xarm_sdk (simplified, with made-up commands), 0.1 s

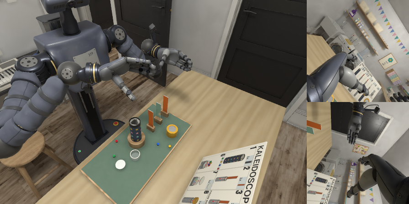R 546 -45 365, 93 23 -29, -16 96 24, 96, tips 15 -12 123, 21 106 124, 4 106 125, -13 107 122, -28 104 102. L 528 167 334, 70 -71 5, -71 -70 0, 96, tips 15 12 123, 21 -106 124, 4 -106 125, -13 -107 122, -28 -104 102. Camera 869 -360 730, -47 54 -70, 75 66 1
right.set_servo_cartesian([546.5, -45.3, 365.1, 140.0, 67.7, 151.8])
right.set_gripper_position(850)
right.move_thumb(15.0, -12.1, 123.1)
right.move_index(21.1, 105.7, 124.2)
right.move_middle(4.0, 106.3, 125.3)
right.move_ring(-12.5, 106.7, 121.6)
right.move_little(-28.1, 104.4, 102.2)
left.set_servo_cartesian([527.7, 167.3, 334.4, 2.6, -87.1, 131.8])
left.set_gripper_position(850)
left.move_thumb(15.0, 12.0, 123.1)
left.move_index(21.1, -105.6, 124.2)
left.move_middle(4.0, -106.2, 125.3)
left.move_ring(-12.6, -106.9, 121.5)
left.move_little(-28.1, -104.4, 102.2)

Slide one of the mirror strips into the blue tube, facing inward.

right.set_servo_cartesian([533.0, -34.2, 324.3, 159.7, 56.1, 170.5])
right.move_thumb(14.9, -12.0, 123.1)
left.set_servo_cartesian([527.5, 167.2, 334.6, 1.7, -87.1, 132.6])
